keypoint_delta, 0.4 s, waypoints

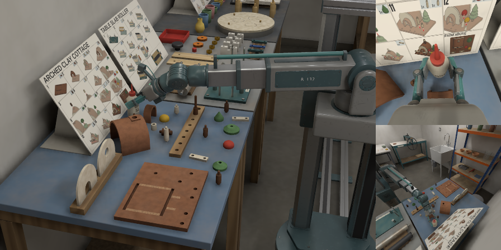R -207 880 1649, -75 59 29, 37 0 93, 42. Base. Camera 942, 0 51 86, 100 0 0

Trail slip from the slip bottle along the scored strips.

R500471498503500508496500491
